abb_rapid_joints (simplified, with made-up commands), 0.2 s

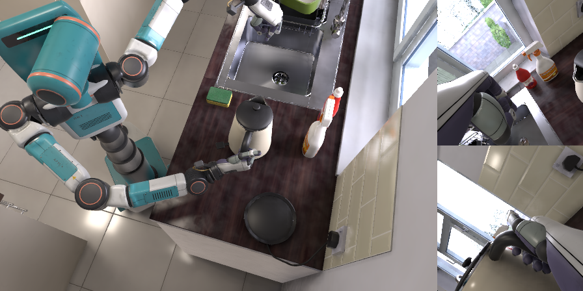R joints 80 -13 -91 62 -138 -19 -50, 441 425 209, -56 80 21, 82 56 5, 0, tips 58 99 79, 21 41 82, 5 35 74, -11 32 69, -27 37 68. L joints 69 129 -33 103 97 -89 29, 209 613 355, 0 0 -100, -71 -70 0, 0, tips 21 -45 80, 18 -50 119, 6 -36 86, -9 -32 78, -20 -32 71. Torso joints 377. Camera 814 138 1164, -38 18 -91, 48 88 -3
T_ROB_R: MoveAbsJ [79.5,-13.5,-90.8,62.5,-138.2,-18.7,-50.0], v10, fine, tool0;
T_ROB_R: g_MoveTo 0.0;
T_ROB_R: Set_thumb [57.5,98.6,78.5];
T_ROB_R: Set_index [21.1,40.6,82.1];
T_ROB_R: Set_middle [4.6,34.6,73.9];
T_ROB_R: Set_ring [-10.9,32.5,69.4];
T_ROB_R: Set_little [-27.4,36.6,67.9];
T_ROB_L: MoveAbsJ [69.4,129.1,-32.6,102.9,97.3,-88.9,28.8], v10, fine, tool0;
T_ROB_L: g_MoveTo 0.0;
T_ROB_L: Set_thumb [21.3,-44.6,80.0];
T_ROB_L: Set_index [18.1,-49.6,119.2];
T_ROB_L: Set_middle [5.9,-36.3,86.4];
T_ROB_L: Set_ring [-9.0,-31.8,77.9];
T_ROB_L: Set_little [-19.5,-32.1,71.0];
Set_torso [377.3];

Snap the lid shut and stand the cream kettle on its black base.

T_ROB_R: MoveAbsJ [75.5,-10.5,-84.4,63.8,-136.1,-13.5,-57.3], v300, fine, tool0;
T_ROB_R: Set_thumb [55.3,99.4,78.1];
T_ROB_R: Set_index [21.3,40.5,77.8];
T_ROB_R: Set_middle [5.2,35.0,69.3];
T_ROB_R: Set_ring [-10.9,32.8,66.9];
T_ROB_R: Set_little [-27.4,36.7,65.9];
T_ROB_L: MoveAbsJ [69.4,129.3,-32.7,103.2,97.1,-88.9,28.9], v10, fine, tool0;
T_ROB_L: Set_thumb [21.4,-45.3,80.5];
T_ROB_L: Set_index [18.0,-49.3,119.0];
T_ROB_L: Set_middle [5.8,-36.2,86.5];
T_ROB_L: Set_ring [-8.4,-31.0,78.5];
T_ROB_L: Set_little [-19.2,-32.2,70.9];
Set_torso [378.2];
